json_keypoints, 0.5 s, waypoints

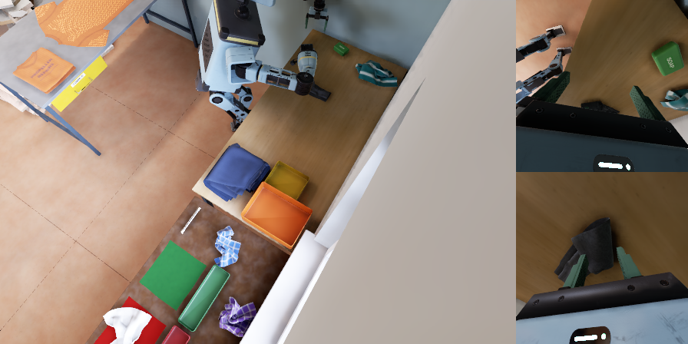R 450 -144 67, 3 -16 -99, -22 96 -16, 52. L 574 149 181, -9 -23 -97, 93 -38 0, 110. Base. Camera -30 -1452 1725, 4 39 -92, 99 -17 -3
{"right": {"points": [447.2, -124.8, 185.6, 458.1, -179.0, 73.1, 442.5, -109.3, 61.3]}, "left": {"points": [584.7, 176.3, 297.0, 633.8, 124.4, 180.7, 513.5, 173.7, 180.6]}, "base": [0.0, 0.0, 0.000]}

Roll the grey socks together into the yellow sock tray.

{"right": {"points": [445.8, -120.1, 146.5, 454.7, -177.6, 36.0, 443.4, -110.6, 22.0]}, "left": {"points": [584.8, 176.6, 296.7, 634.0, 124.7, 180.5, 513.6, 173.9, 180.3]}, "base": [0.0, -0.1, 0.000]}
